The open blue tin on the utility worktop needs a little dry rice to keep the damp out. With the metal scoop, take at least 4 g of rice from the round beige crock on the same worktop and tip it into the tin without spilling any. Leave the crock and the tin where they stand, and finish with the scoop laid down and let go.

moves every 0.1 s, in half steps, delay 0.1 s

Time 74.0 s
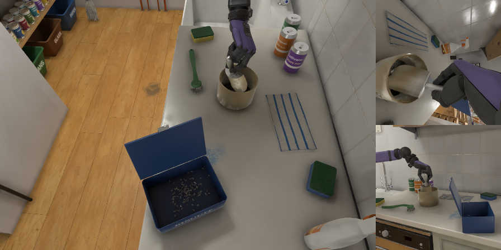C558 R533635387459586470558499418010t514534622i523559622m506558622r492529564l483531557e493596487

R510464497491494511500
R517460501482496523500
R507478502478498530500
R500492500476498531500
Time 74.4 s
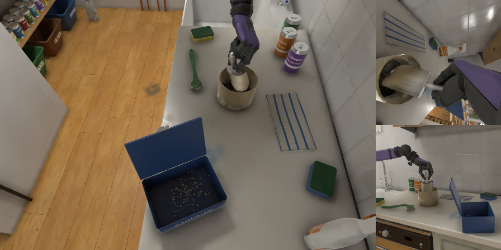C558 R534629386453580462561498421010t514534622i523559622m506558622r492529564l483531557e494595487

R502498499478496530500
R500512500482496523500
R500520500490498514500
R494520496499500503500
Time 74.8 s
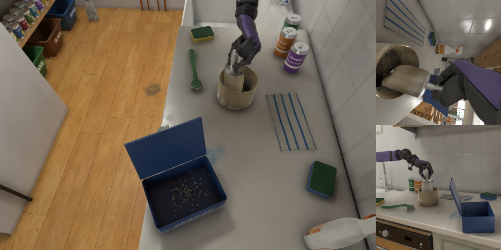C558 R534629385441564451563499422010t514534622i523559622m506558622r492529564l483531557e498594489

R491514490507500489500t503521491
R486508488515502480500
R483506487519502475500
R484502484520502472500
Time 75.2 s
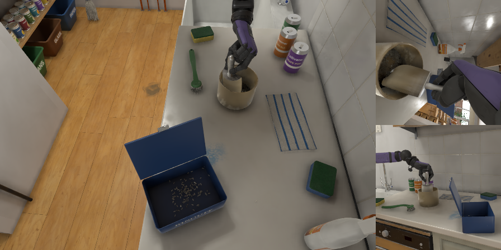C558 R532633384446571456562499422010t514534622i523559622m506558622r492529564l483531557e495595488

R481508487520502472500
R486510490520502472500
R487514492520504472500
R491516492520502472500
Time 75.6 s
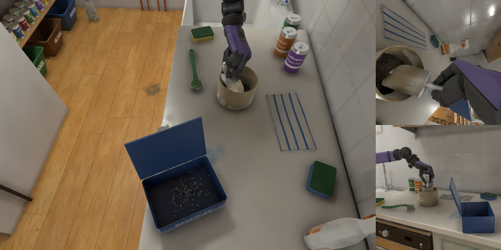C558 R529635382461586468561498421010t514534622i523559622m506558622r492529564l483531557e489597485

R494520496520500470500
R495524497520500472500
R495524497519500473500
R497522497516500478500
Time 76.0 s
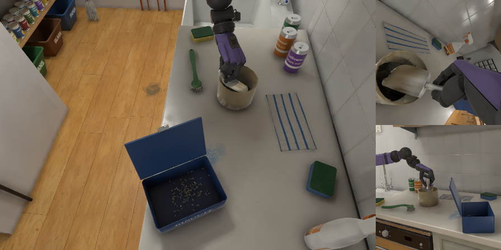C558 R528640381478596482560498420010t514534622i523559622m506558622r492529564l483531557e481600482

R494518500511500484500
R497508499
R498504501503500495500
hold
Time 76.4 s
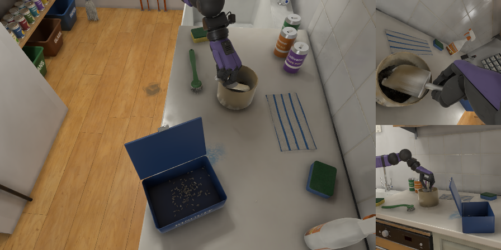C558 R528643381488599488559497420010t514534622i523559622m506558622r492529564l483531557e475602480

hold
hold
hold
hold
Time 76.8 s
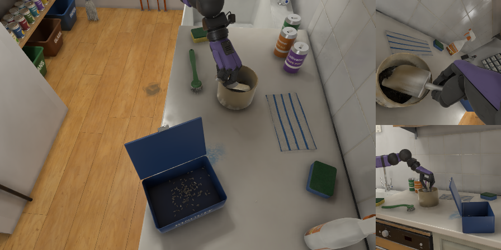C558 R528643381489599488559497420010t514534622i523559622m506558622r492529564l483531557e474602480

hold
hold
hold
hold
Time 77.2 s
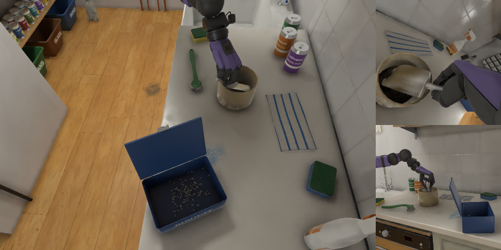C558 R528643381489599488559497420010t514534622i523559622m506558622r492529564l483531557e474602480

hold
hold
hold
Rt504521491
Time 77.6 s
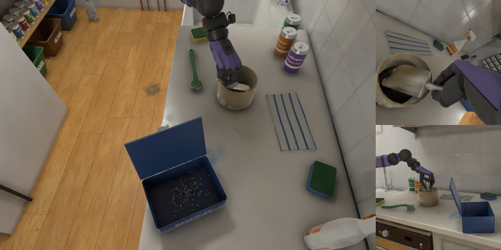C558 R528643381489599488559497420010t514534622i523559622m506558622r492529564l483531557e474602480

hold
hold
hold
hold
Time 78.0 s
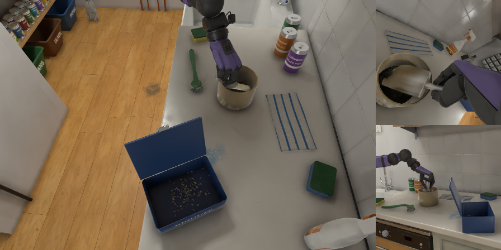C558 R528643381489599488559497420010t515534622i523559622m506558622r492529564l483531557e474602480

hold
hold
hold
hold
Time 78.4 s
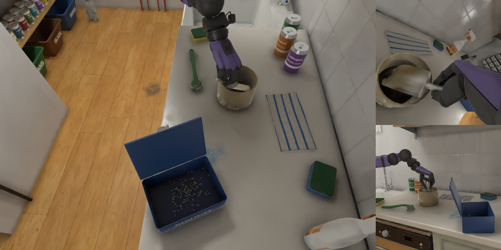C558 R528643381489599488559497420010t515534622i523559622m506558622r492529564l483531557e474602480

hold
hold
hold
hold
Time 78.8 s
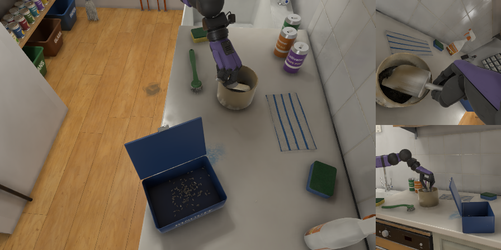C558 R528643381489599488559497420010t515534622i523559622m506558622r492529564l483531557e474602480

hold
hold
hold
hold
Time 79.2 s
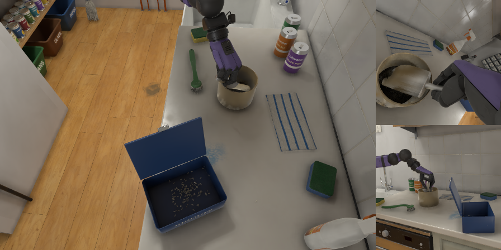C558 R528643381489599488559497420010t515534622i523559622m506558622r492529564l483531557e474602480

hold
hold
hold
hold
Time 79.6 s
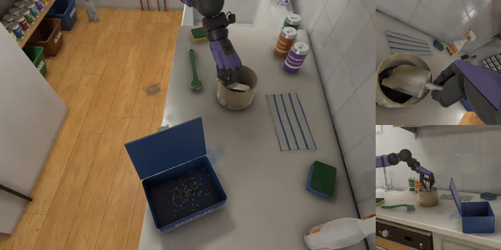C558 R528643381489599488559497420010t515534622i523559622m506558622r492529564l483531557e474602480

hold
hold
hold
hold
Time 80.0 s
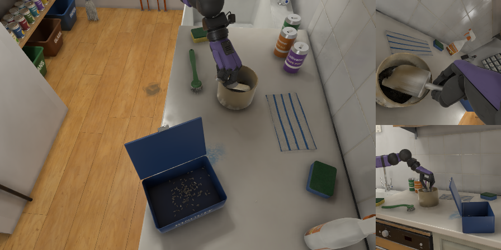C558 R528643381489599488559497420010t515534622i523559622m506558622r492529564l483531557e474602480

hold
hold
hold
R499506496503500495500
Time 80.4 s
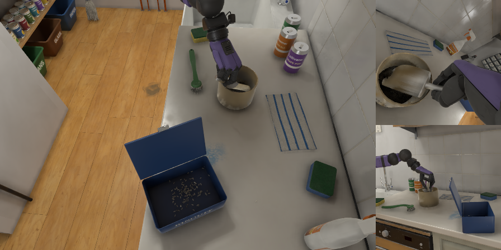C558 R528643381489599488559497420010t515534622i523559622m506558622r492529564l483531557e474602480

R498512494505500490500
R496514495506500487500
R501514497506500487500
R501514497507500489500
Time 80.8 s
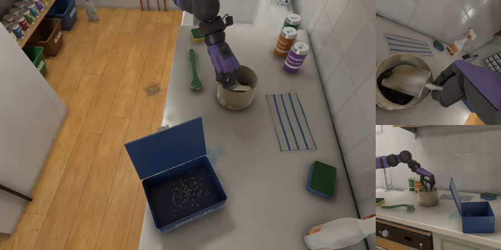C558 R528645380495600492559496419010t515534622i523559622m506558622r492529564l483531557e472602478

R501512497507500489500
R499508498508500491500
R497502497508500491500
R495496497508500491500
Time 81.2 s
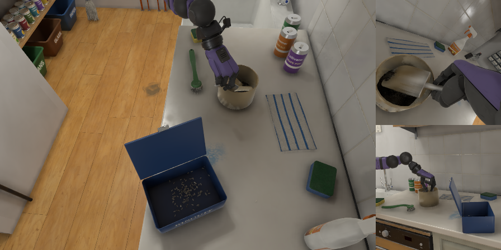C558 R528646380501600496559496419010t514533622i523558622m506558622r492529563l483531557e469601476

R495486497508502491500
R495474497506502492500
R496466495505500490500
R493472492508500487500
